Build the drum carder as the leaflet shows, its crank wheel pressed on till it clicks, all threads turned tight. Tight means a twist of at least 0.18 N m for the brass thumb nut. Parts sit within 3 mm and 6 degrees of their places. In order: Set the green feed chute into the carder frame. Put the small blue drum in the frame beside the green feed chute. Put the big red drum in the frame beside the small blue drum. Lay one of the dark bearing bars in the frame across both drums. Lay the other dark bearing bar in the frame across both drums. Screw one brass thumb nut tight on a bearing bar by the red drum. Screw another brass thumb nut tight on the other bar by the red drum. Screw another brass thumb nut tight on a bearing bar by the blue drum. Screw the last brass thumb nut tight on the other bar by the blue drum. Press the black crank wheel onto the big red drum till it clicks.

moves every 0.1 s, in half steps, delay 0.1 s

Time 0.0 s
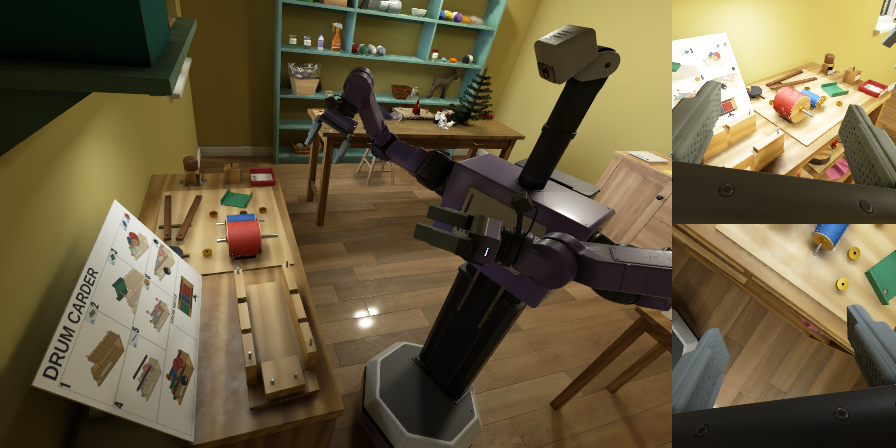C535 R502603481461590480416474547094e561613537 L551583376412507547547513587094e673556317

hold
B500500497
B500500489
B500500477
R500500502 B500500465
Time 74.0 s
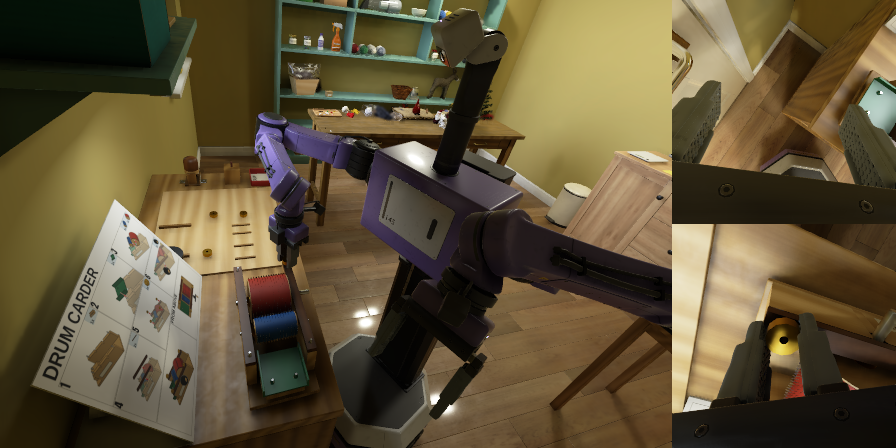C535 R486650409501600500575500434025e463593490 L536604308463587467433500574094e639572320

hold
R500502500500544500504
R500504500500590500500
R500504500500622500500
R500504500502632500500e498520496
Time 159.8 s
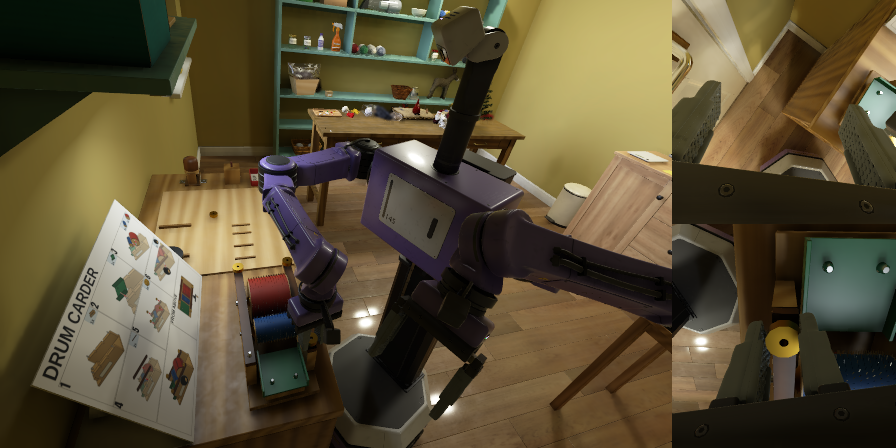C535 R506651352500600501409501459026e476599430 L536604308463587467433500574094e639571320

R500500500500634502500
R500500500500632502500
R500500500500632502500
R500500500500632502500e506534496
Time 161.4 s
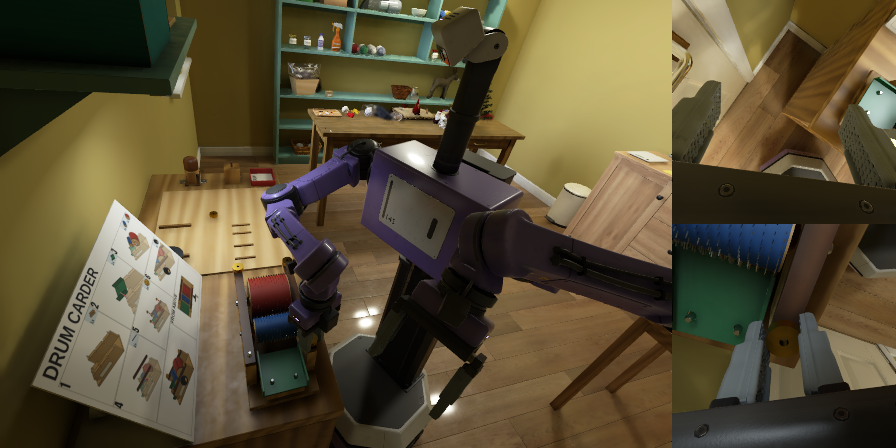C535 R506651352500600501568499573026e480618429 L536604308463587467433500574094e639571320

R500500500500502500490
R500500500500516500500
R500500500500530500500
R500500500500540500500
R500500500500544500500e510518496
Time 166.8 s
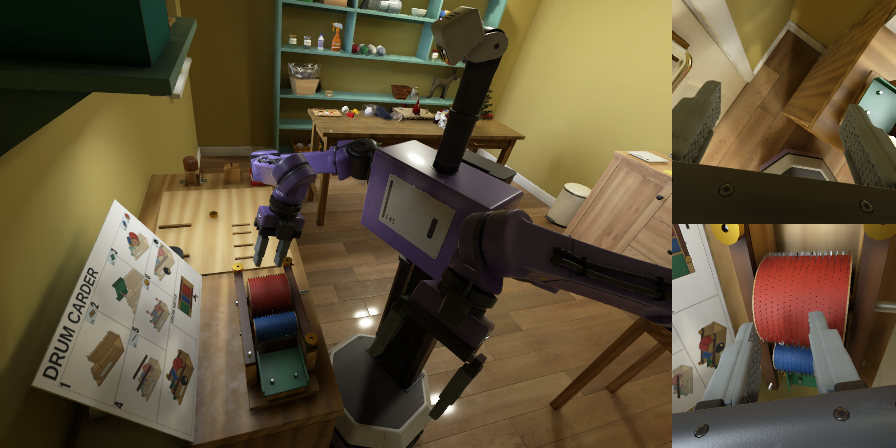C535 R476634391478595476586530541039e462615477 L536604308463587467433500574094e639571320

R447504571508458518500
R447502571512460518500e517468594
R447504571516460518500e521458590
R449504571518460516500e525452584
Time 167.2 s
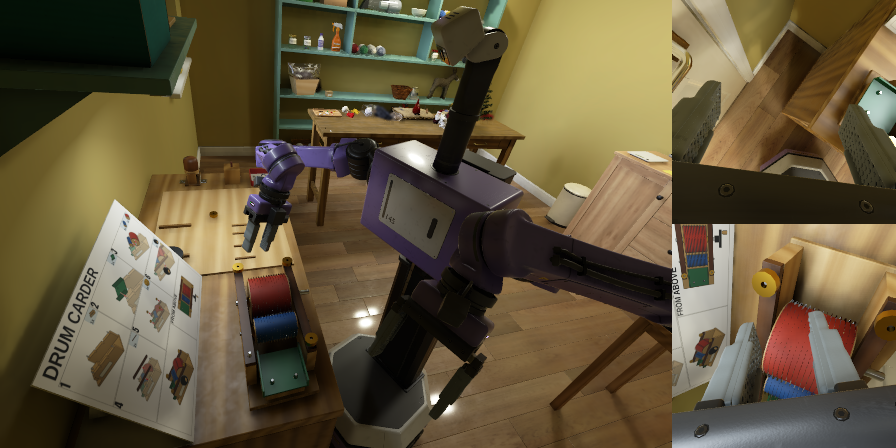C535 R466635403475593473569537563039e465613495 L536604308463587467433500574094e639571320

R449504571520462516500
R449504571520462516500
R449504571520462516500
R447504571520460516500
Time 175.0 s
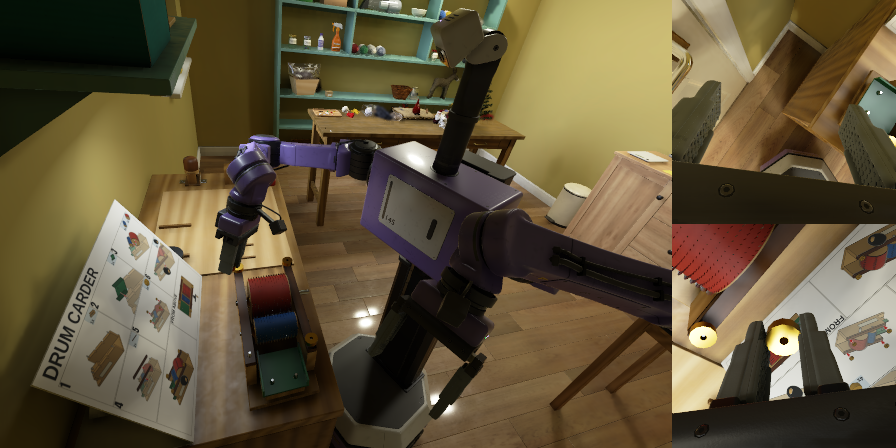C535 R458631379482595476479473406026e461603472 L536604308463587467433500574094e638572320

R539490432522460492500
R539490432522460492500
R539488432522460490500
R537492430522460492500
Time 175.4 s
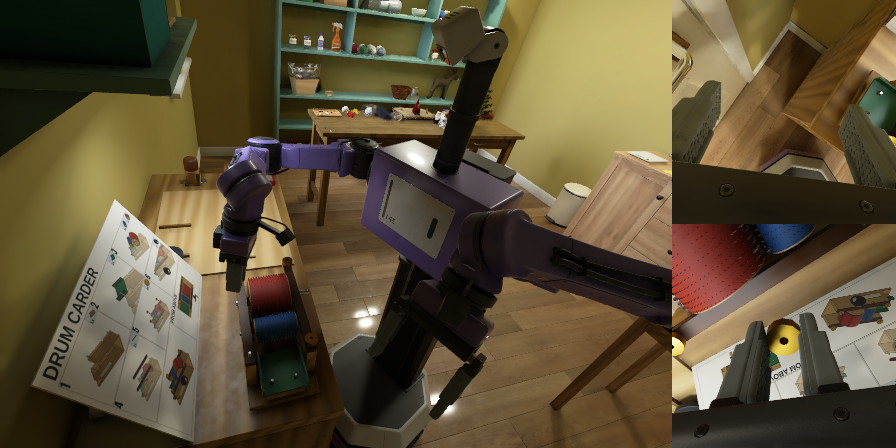C535 R465630366492599487502487401026e464597455 L536604308463587467433500574094e639572320

R537500428520460492500
R537520428514460496500
R537540428508462498500
R531558434502464500500
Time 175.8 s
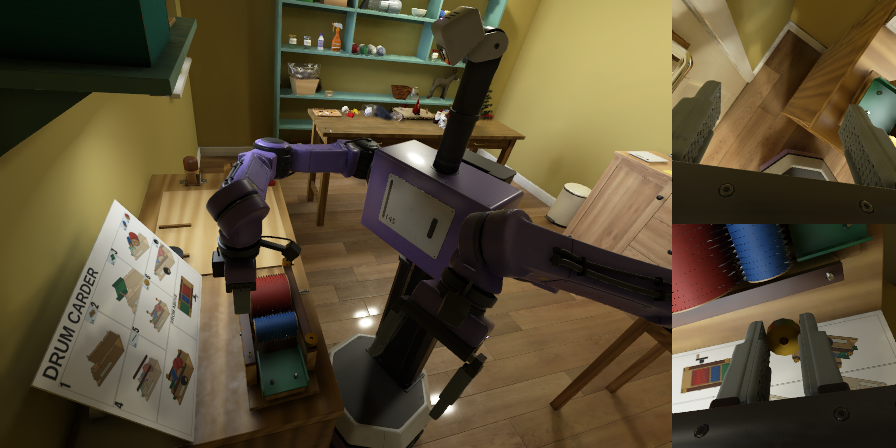C535 R472630353500600499526499403026e473591437 L536604308463587467433500574094e639572320

R525568444500470500500
R516568464
R508560482500492500500
R502538496
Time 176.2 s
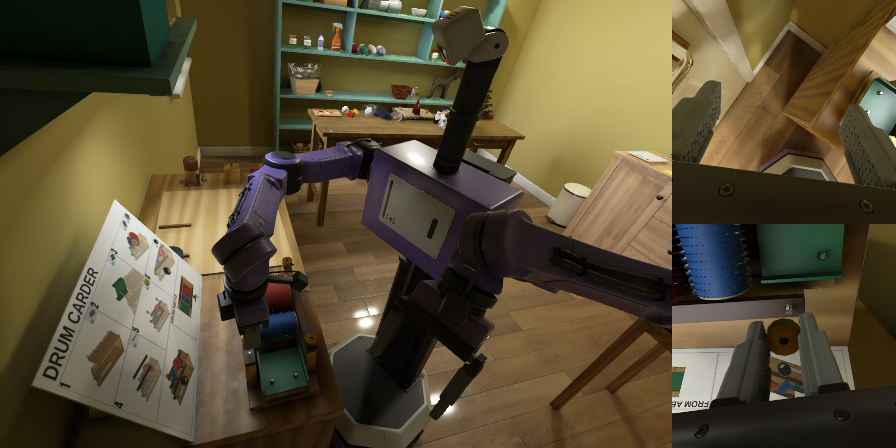C535 R477641343500600501544501410026e480595426 L536604308463587467433500574094e639572320

hold
R500504502498500500500
hold
hold
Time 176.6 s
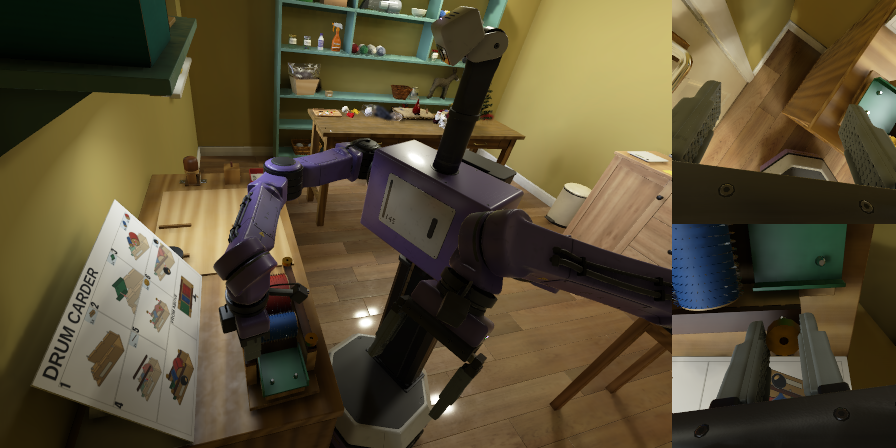C535 R477646342500600500544500410026e480597426 L536604308463587467433500574094e639572320

hold
R498504500
R498508502502500498500
R498510502
R500510502
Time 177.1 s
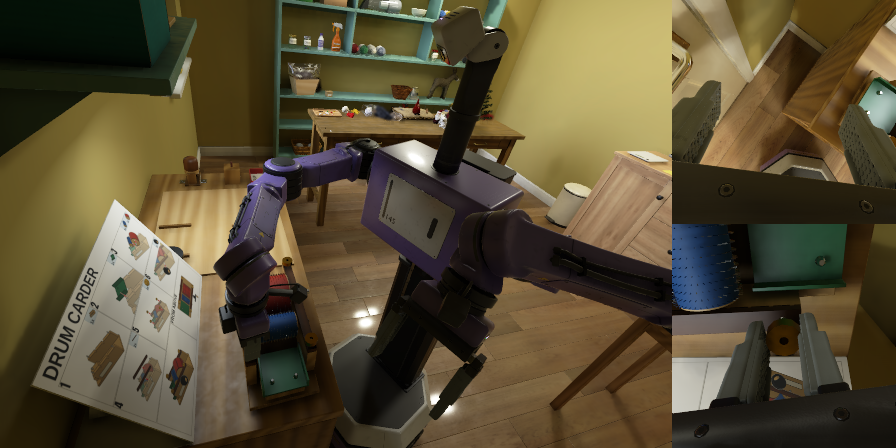C535 R477646342500600500544500410026e480598426 L536604308463587467433500574094e639572320

R500510500
R500512500
R500512500e498516502
R500510500
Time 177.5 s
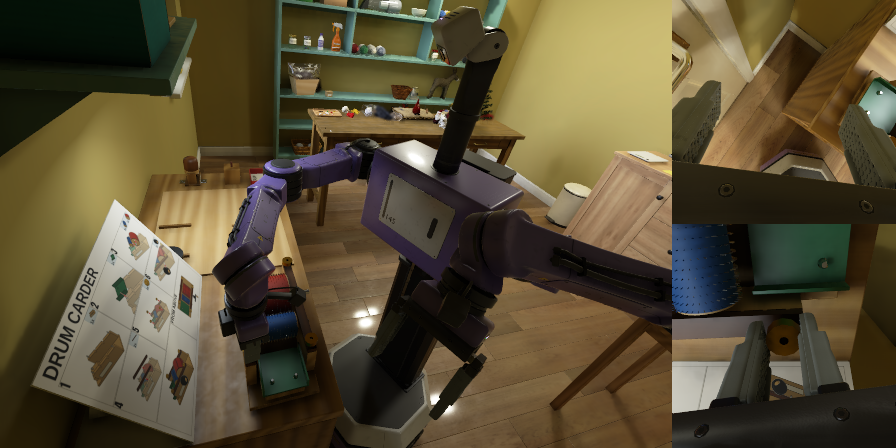C535 R477648343501600501545500410026e480599426 L536604308463587467433500574094e639572320

R500508500
R500506500
hold
hold
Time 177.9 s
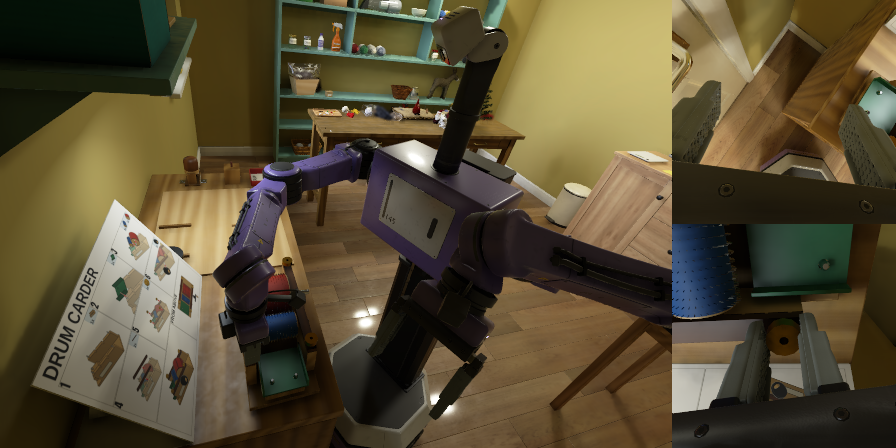C535 R477650343501600501545500410026e480601426 L536604308463587467433500574094e639572320

hold
R500500500
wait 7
R500502500500546500504
R500504500500592500500
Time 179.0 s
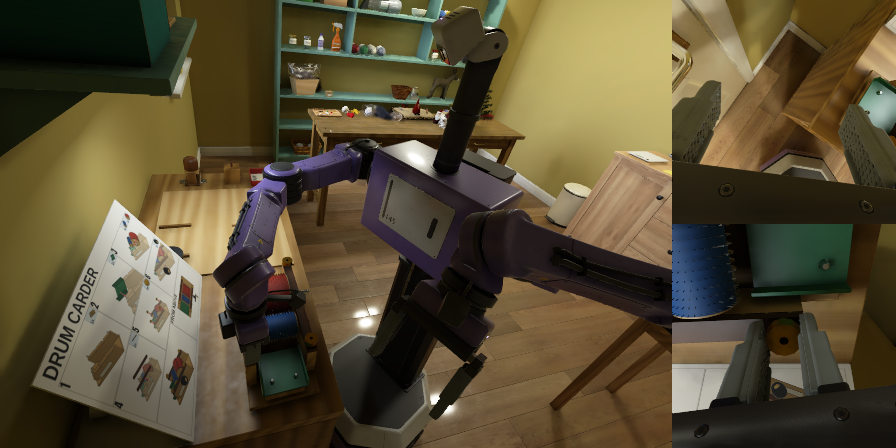C535 R477650343501600501543500410026e480601426 L536604308463587467433500574094e639572320

R500504500500624502500
R500504500500630502500
R500504500500632500500e502524498
R500504500500632500500
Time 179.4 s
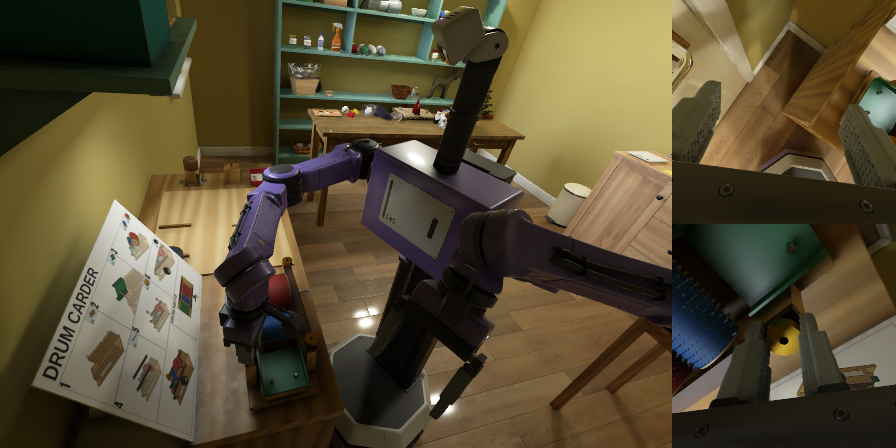C535 R477650343500600500473500404026e480602426 L536604308463587467433500574094e639572320

R500504500500634500500
R500504500502634500500
R500504500502634500500
R500504500502634500500e508524498
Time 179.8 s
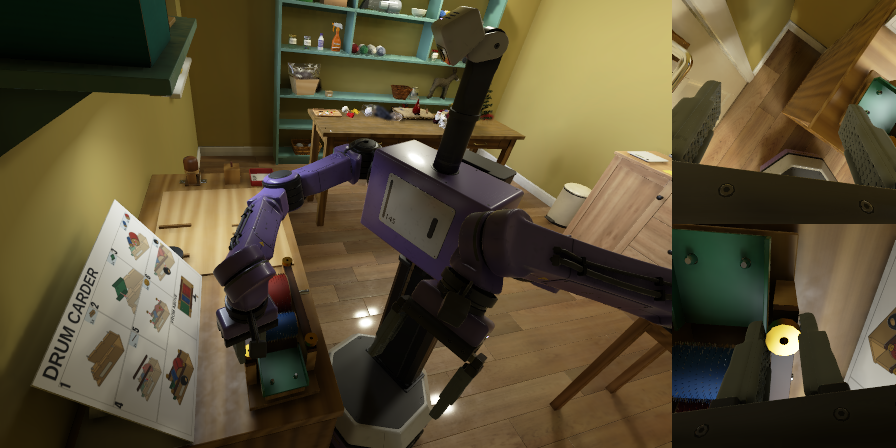C535 R477650342501600500411501454026e481606425 L536604308463587467433500574094e639572320

R500504500500634500500
R500504500500634500500
R500504500500632500500
R500504500502632500500
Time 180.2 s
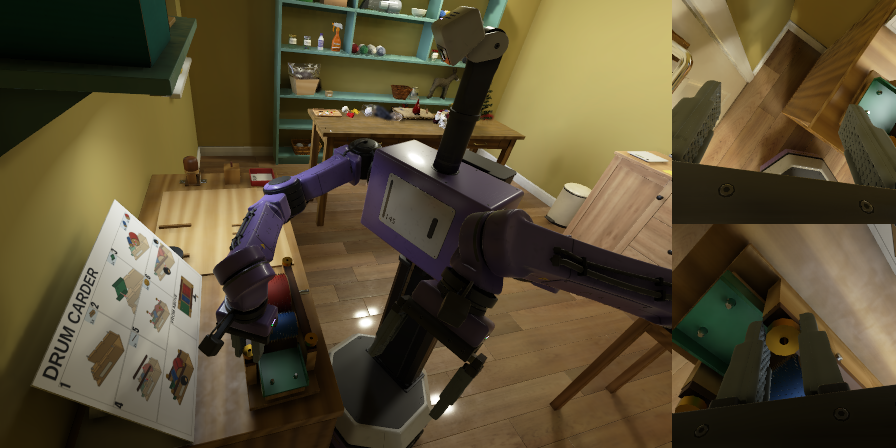C535 R476650343501600500406501534026e482610425 L536604308463587467433500574094e639572320

R500504500502634500500e512524494
R500504500502634500500
R500504500502634502500
R500504500500634502500
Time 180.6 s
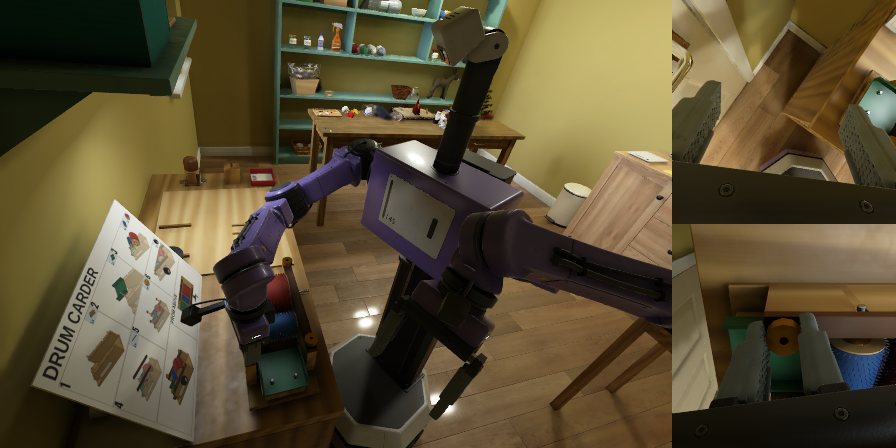C535 R476650343501600500460500592026e483613424 L536604308463587467433500574094e639572320

R500504500500634500500
R500504500500634500500
R500504500502632500500e508510500
R500504500502632500500e502500500
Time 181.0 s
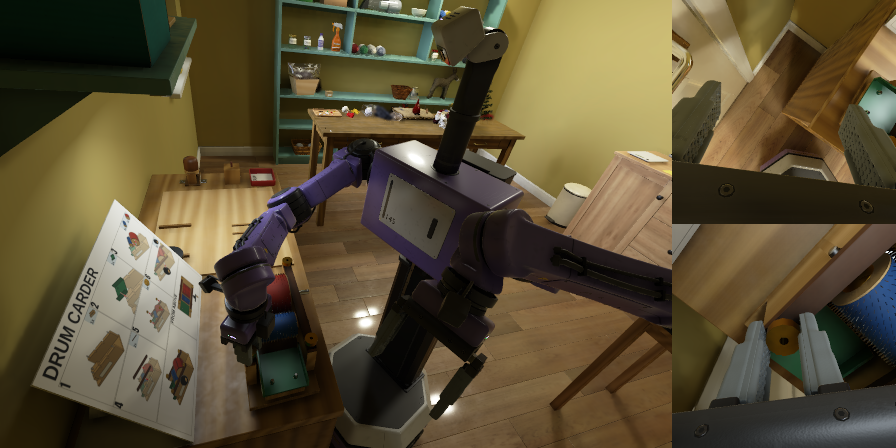C535 R476650343500600500540500592026e485616423 L536604308463587467433500574094e639572320

R500504500502634500500
R500504500502634500500e502502500
R500504500502634500500e500500500
R500504500500626500500e496498502
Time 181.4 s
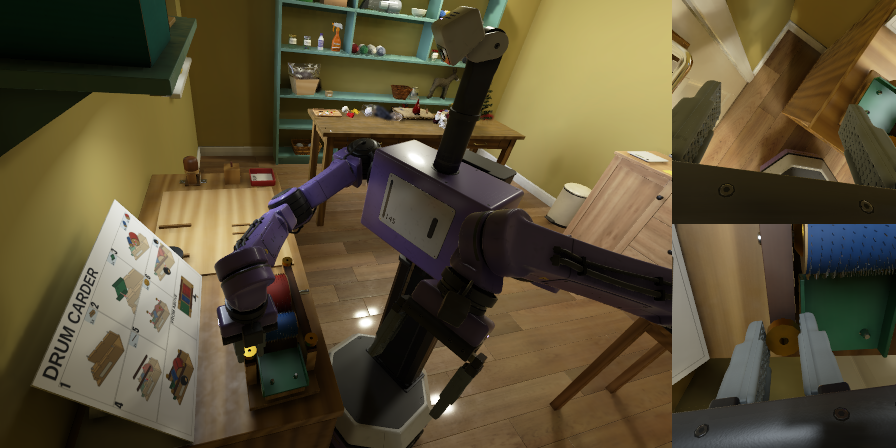C535 R476650343500600500594499534026e486617423 L536604308463587467433500574094e639572320

R500504500500588500500
R500504500500538500510
R500504500500470500508
R500504500500416500500
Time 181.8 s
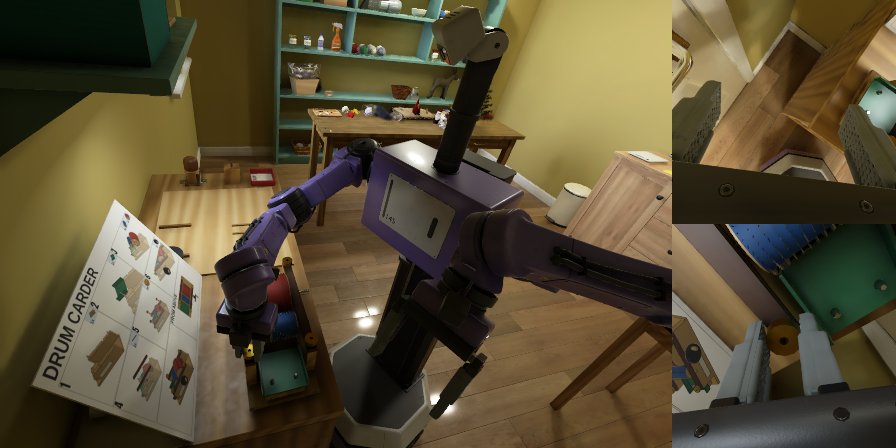C535 R477650343501600500599499488035e485616423 L536604308463587467433500574094e639572320

R500500500500384500500
R500498500500374500500
R500498502500374498500
R500500500500374498500
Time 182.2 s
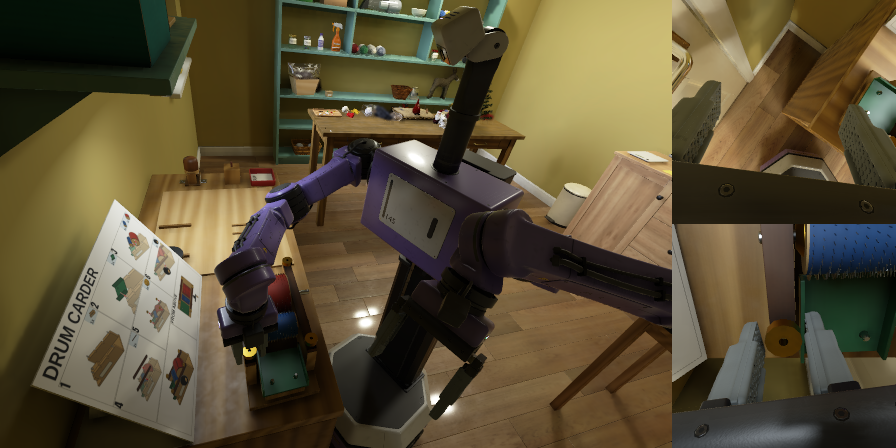C535 R477651343500600501585499553034e484614424 L536604308463587467433500574094e639572320

R500500500498374498500
R500500500498372500500
R500500502498372500500
R500498500498372500500
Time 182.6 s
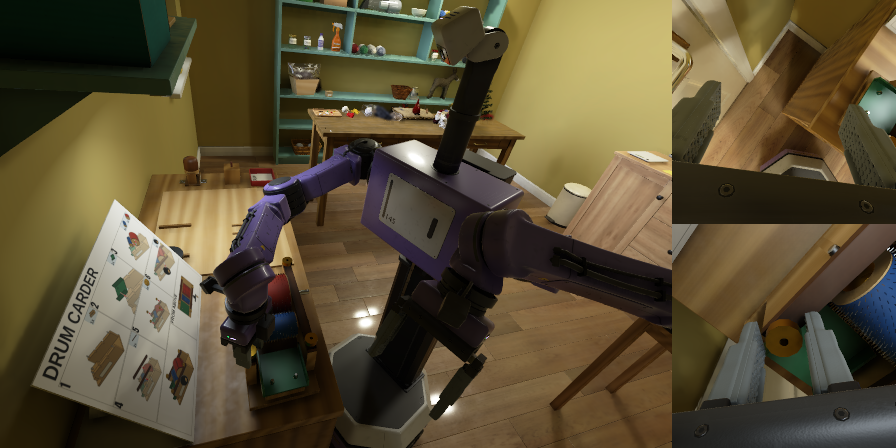C535 R477651343501600501522499597034e482610425 L536604308463587467433500574094e639572320

R500498500500374498500
R498500500500374500500
R500500500500374500500e498490502
R500500500498372500500
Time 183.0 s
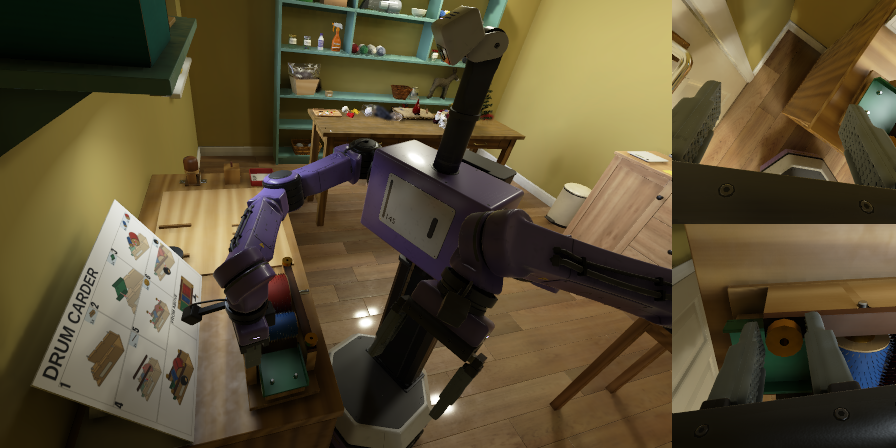C535 R476651342500600501447500585034e481606425 L536604308463587467433500574094e639572320

R500500502498372498500
R498500502500372498500
R500500500500372500500
R500498500500372500500
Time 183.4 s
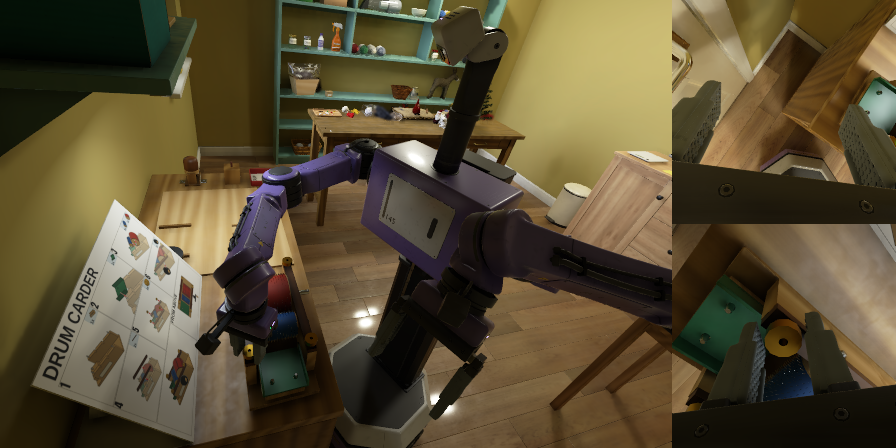C535 R476651343501600501403501522034e480604426 L536604308463587467433500574094e639572320

R502498500498374498500
R500498500498374498500
R500500500498372498500
R500500500500372500500
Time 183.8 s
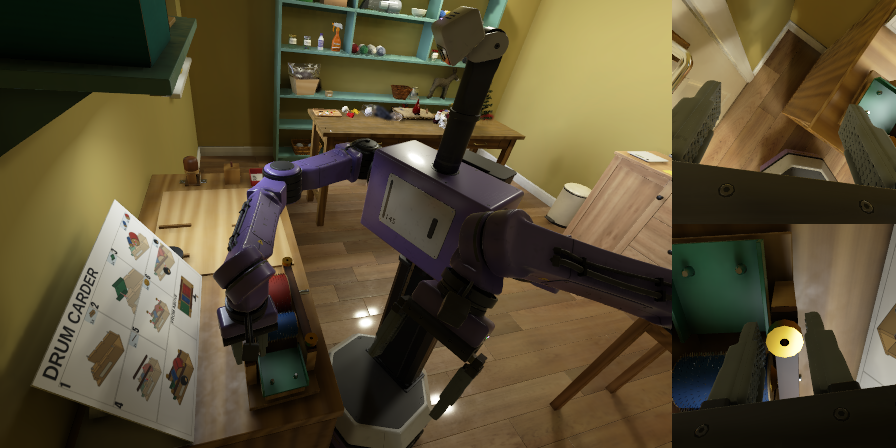C535 R477650343501600500415501447034e480600426 L536604308463587467433500574094e639572320

R500500500500372500500e502492498
R500500500500380500500
R500500500500416500500
R500500500500466500486
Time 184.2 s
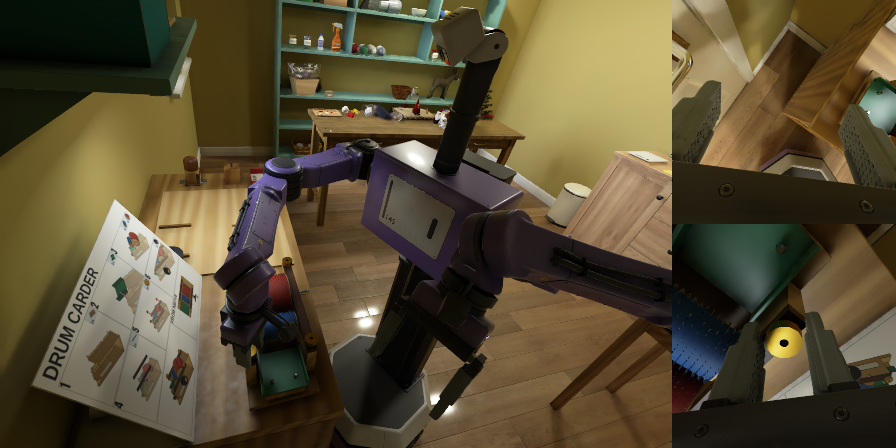C535 R477651342500600501475501403034e480598426 L536604308463587467433500574094e639572320

R500500500500532500500
R500500500500584500500
R500500500500616500500
R500500500500628500493
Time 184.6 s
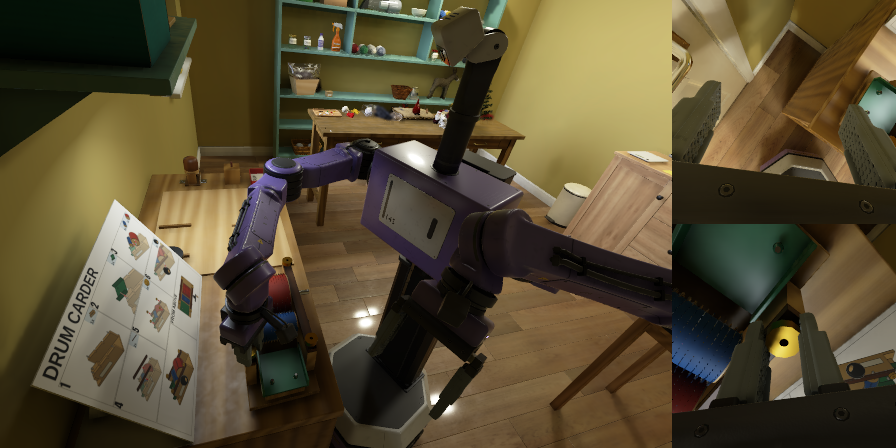C535 R477651342500600501455501411026e480598426 L536604308463587467433500574094e639572320

R500500500500630500504
R500500500500630500500
R500500502500630500500e502520498 Le502500500
R500500502502630500500
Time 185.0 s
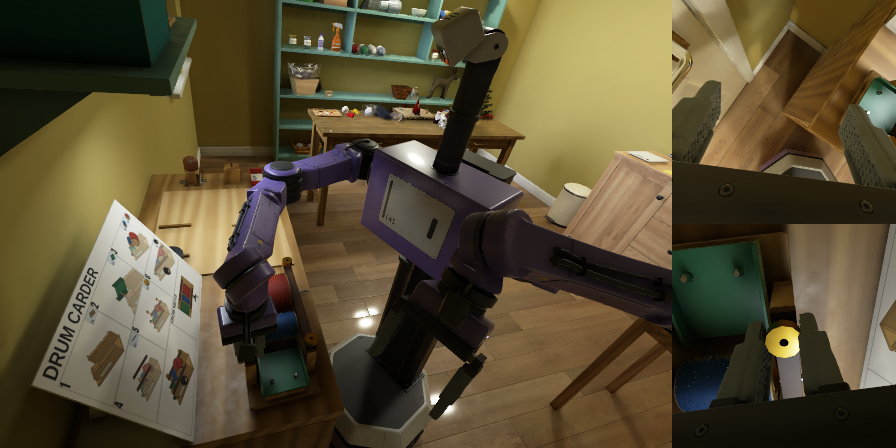C535 R477651342501600500405501470026e480600426 L536604308463587467433500574094e639572320

R500500502502630500500
R500500500502630500500
R500500500500630502500
R500500500502630502500
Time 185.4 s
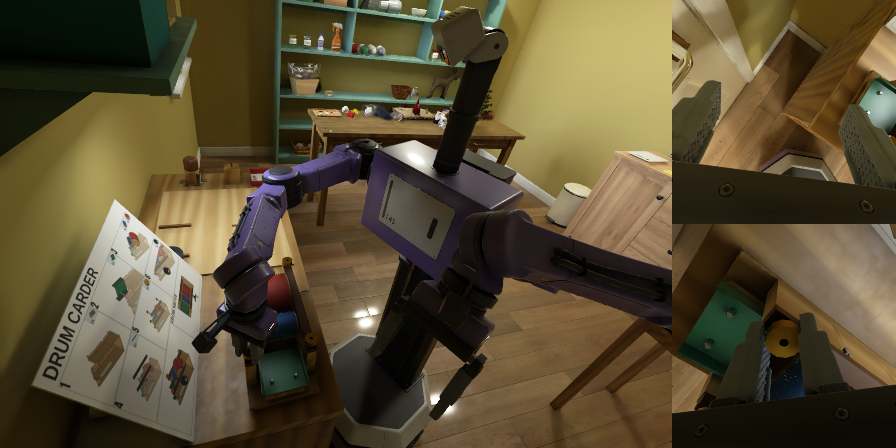C535 R476651342501600500412501548026e480604426 L536604308463587467433500574094e639572320

R500500500502630502500e506520500
R500500500502630500500
R500500500500630500500
R500500500500630500500
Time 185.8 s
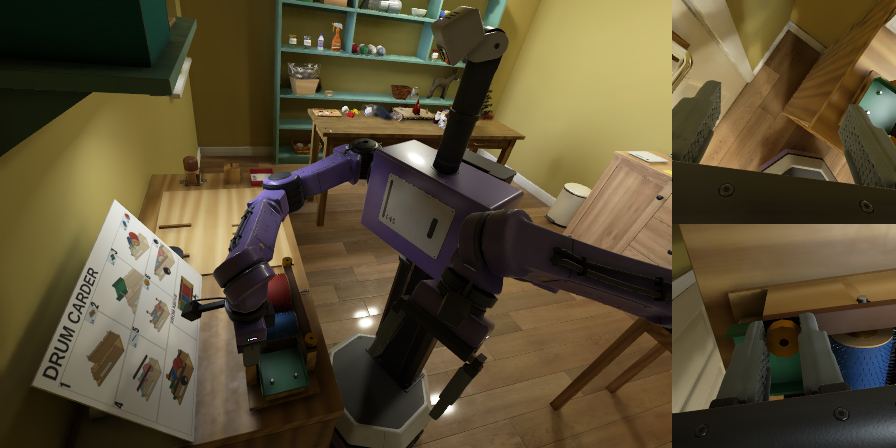C535 R476651343501600501473500596026e481607425 L536604308463587467433500574094e639572320

R500500500502630500500
R500500500502630500500
R500500500502630500500e512524494
R500500500502630502500
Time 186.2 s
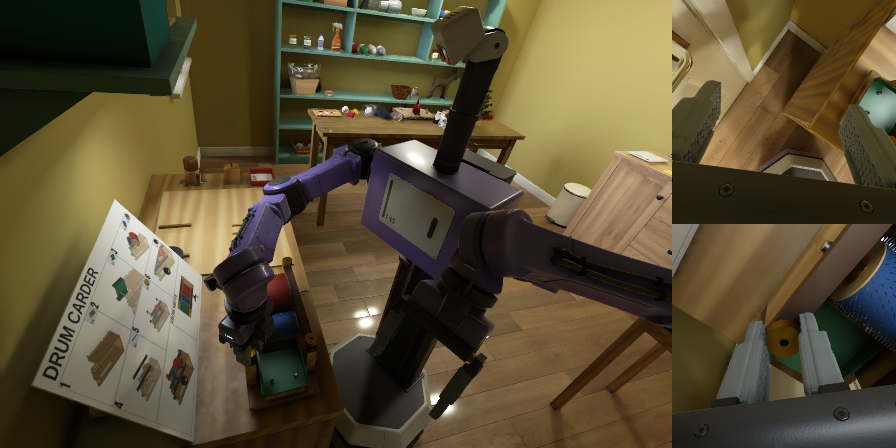C535 R476651343501600500550499586026e482610425 L536604308463587467433500574094e639572320

R500500500502630500500
R500500500500630500500
R500500500500630500500
R500500500500622500500
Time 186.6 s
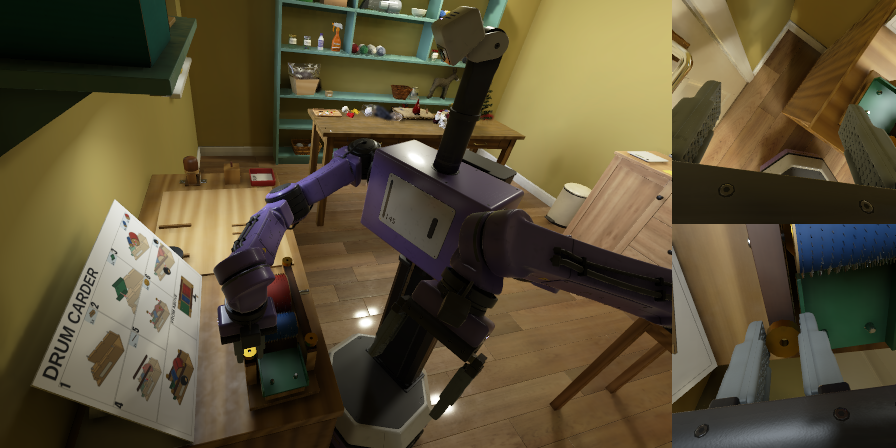C535 R476651343501600501597499524026e484614424 L536604308463587467433500574094e639572320

R500500500500586500500
hold
hold
R500500500500502500500
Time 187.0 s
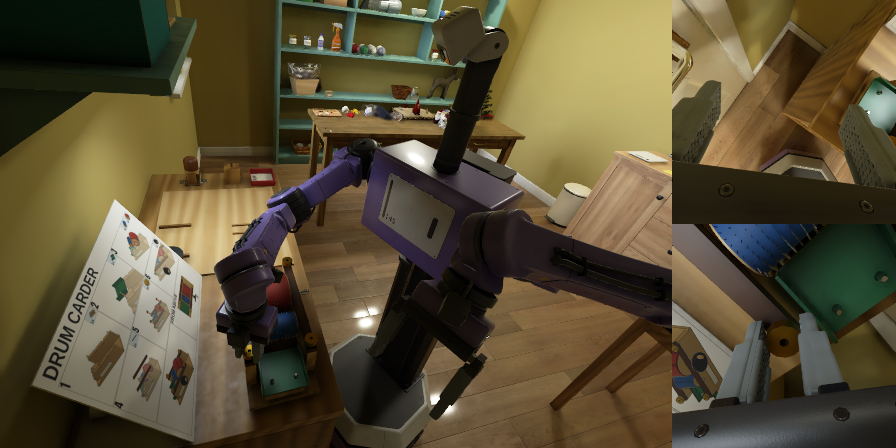C535 R476651343501600500597499477026e485616423 L536604308463587467433500574094e639572320

hold
R500500500500494500510
R500500500500456500508
R500500500500414500500
R500498500500384500500
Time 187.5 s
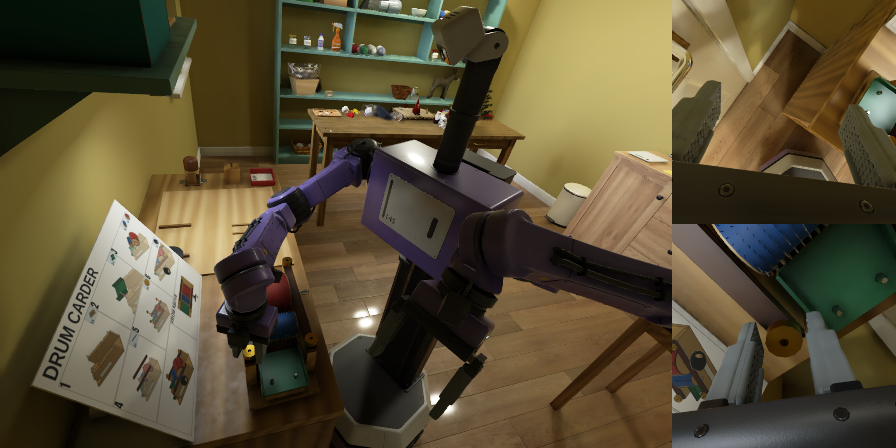C535 R477651343501600500599499484034e485616423 L536604308463587467433500574094e639572320

R500498500498376500500
R500500502498374500500
R500500502500374498500
R500500500500372500500e494484502
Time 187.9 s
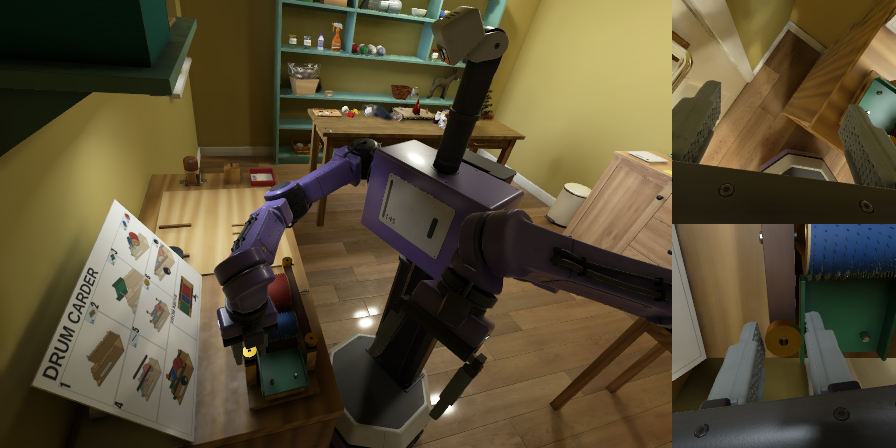C535 R477651343500600500584499554034e483613424 L536604308463587467433500574094e639572320

R500498500500372500500
R500500500498372500500
R500498500498374498500
R500500500500374498500
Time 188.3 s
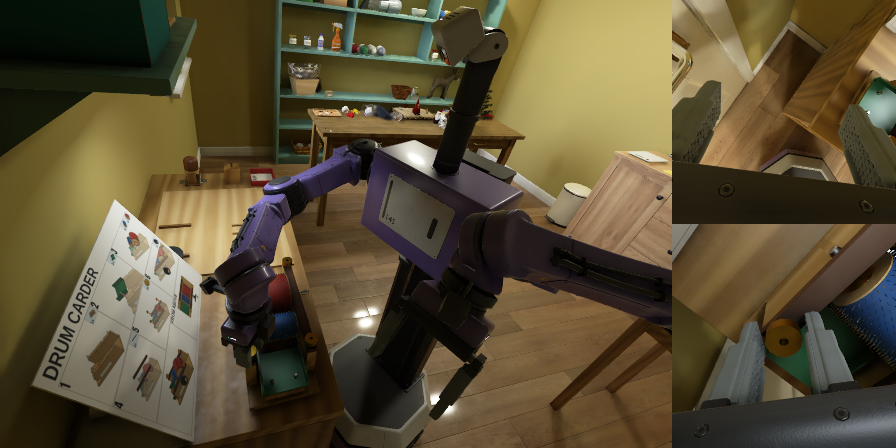C535 R477651343500600501521499598034e482609425 L536604308463587467433500574094e639572320

R500500500500372500500
R500500500500372500500
R500500500498372500500
R500500502498374498500e494488504
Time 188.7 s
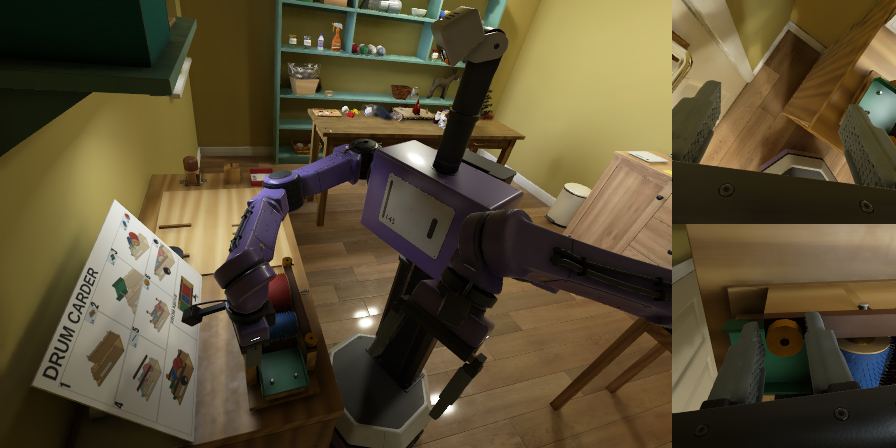C535 R477651342500600501446500584034e481605425 L536604308463587467433500574094e639572320

R498498502498374498500
R498498500500372498500
R500500500500372500500
R502500500500372500500
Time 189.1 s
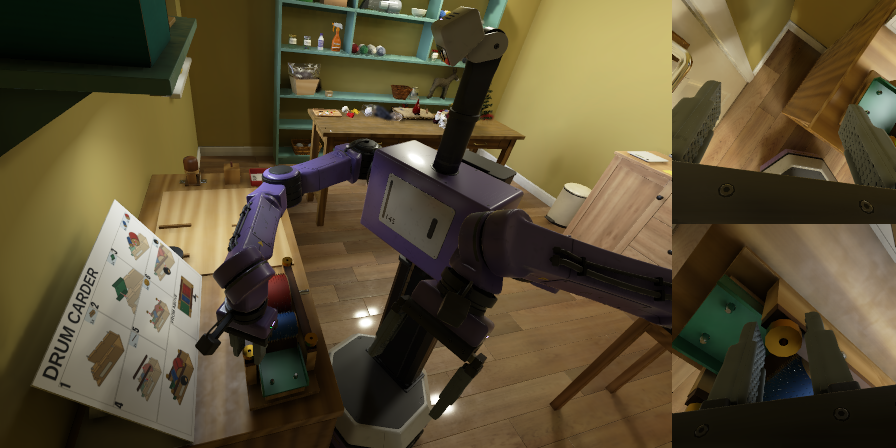C535 R476651343501600500402501522034e480603426 L536604308463587467433500574094e639572320

R500500500498374500500
R500498500498374498500e498492502
R500500502498372498500
R500500502500372500500
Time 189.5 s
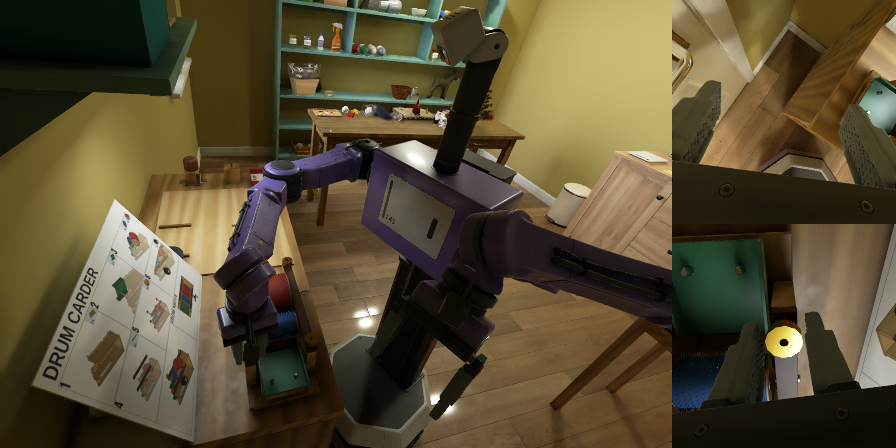C535 R477651342501600500416501446034e480600426 L536604308463587467433500574094e639572320

R500500500500372500500
R500498500500374500500
R500500500500380498500
R500500500500416500500
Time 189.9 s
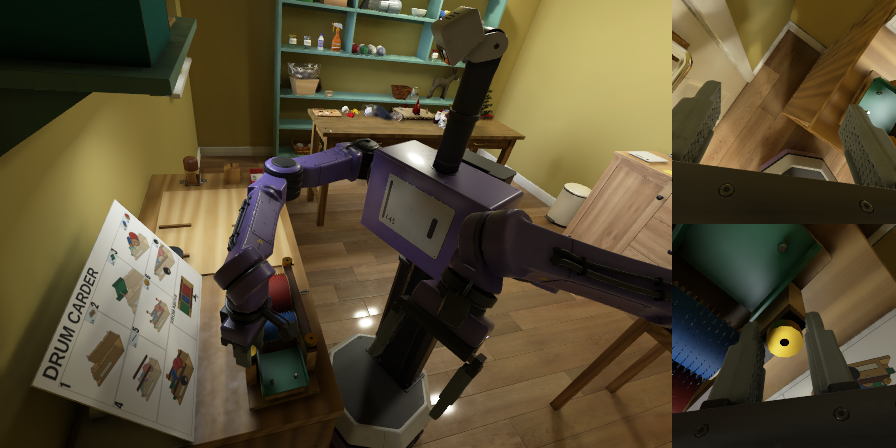C535 R477651343500600501478501402034e480597426 L536604308463587467433500574094e639572320

R500500500500464500486
R500500500500534500500
R500500500500588500500
R500500500500622500500e498520502
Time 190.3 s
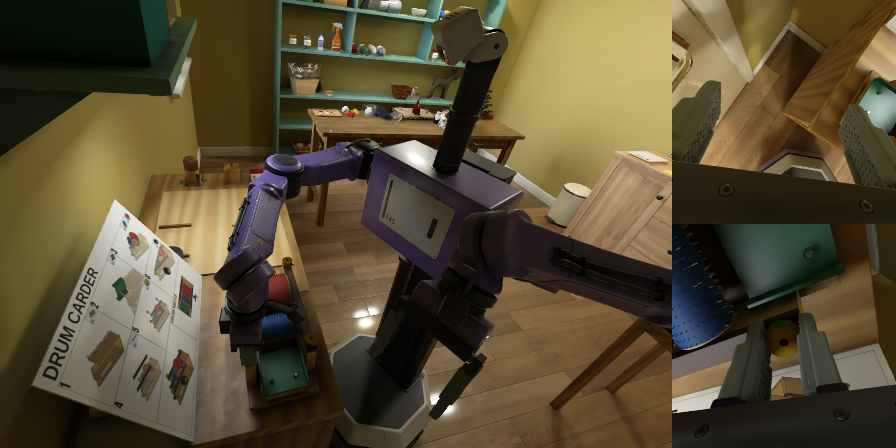C535 R477651343500600501508501400024e480596426 L536604308463587467433500574094e639572320

R500500500500634500500
R500500500500636500495
R500500500500636500500
R500500500502636500500
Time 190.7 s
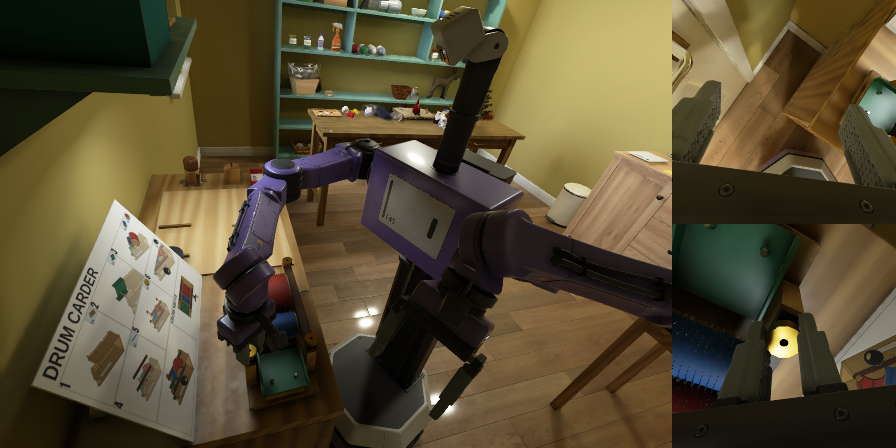C535 R477651342501600500436501423024e480599426 L536604308463587467433500574094e639572320

R500500500502636500500
R500500500502636500500
R500500500502636500500e504520498
R500500500502636500500
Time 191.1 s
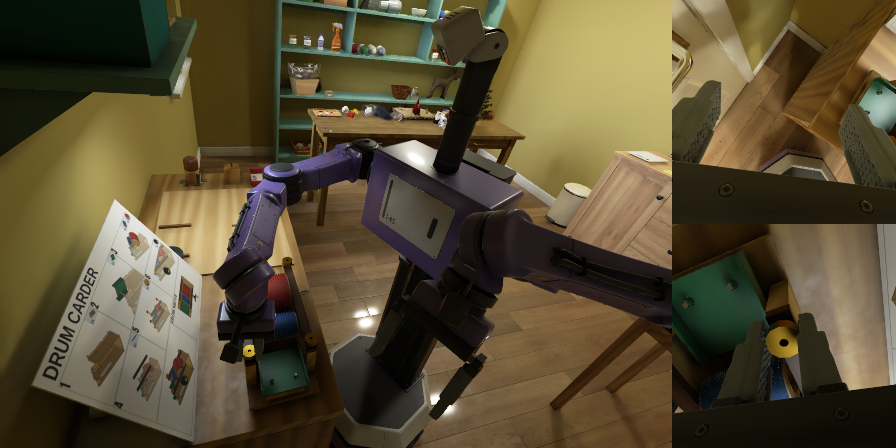C535 R476651342501600500400501497024e480602426 L536604308463587467433500574094e639572320

R500500500502636500500
R500500500500636502500
R500500500500636502500
R500500500502636502500
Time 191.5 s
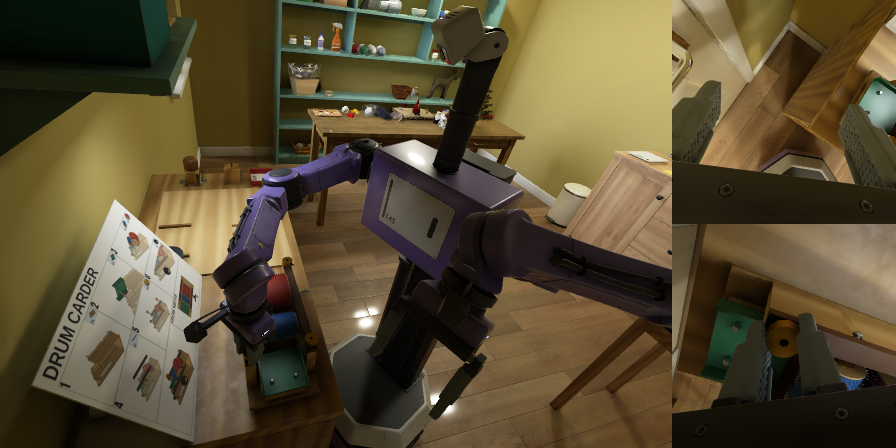C535 R476651343501600500430500572024e481605426 L536604308463587467433500574094e639572320

R500500500502636500500e508524496
R502500500502636500500
R502500500502636500500
R502500500502636502500
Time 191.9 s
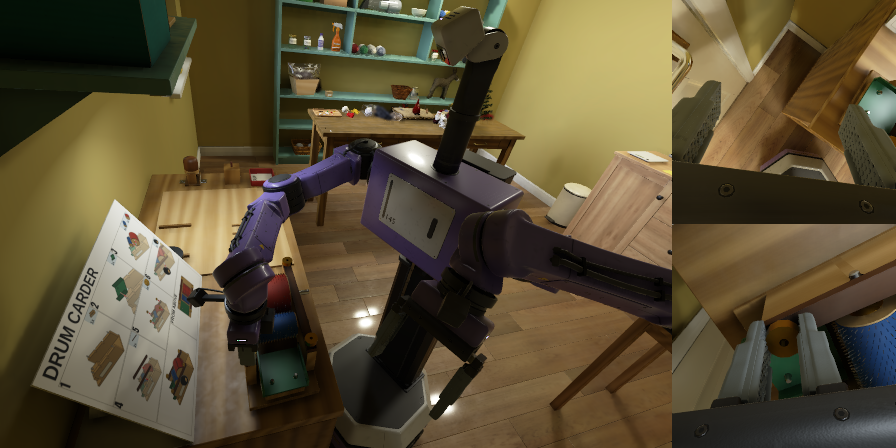C535 R476651343501600500507500600024e481609425 L536604308463587467433500574094e639572320

R502500500502636502500
R502500500500636500500
R502500500500636500500
R500500500500636500500
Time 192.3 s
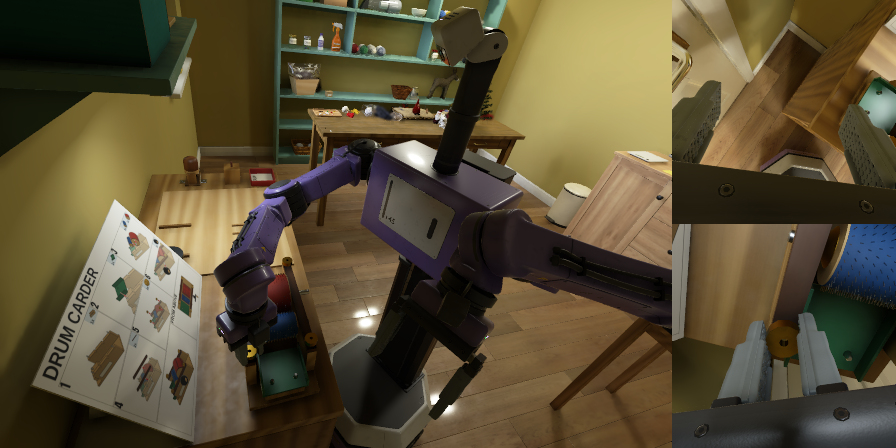C535 R476651343500600501579499562024e483612424 L536604308463587467433500574094e639572320

R500500500500628500500
R500500500500588500500
R500500500500538500510
R500500500500470500500e502500498
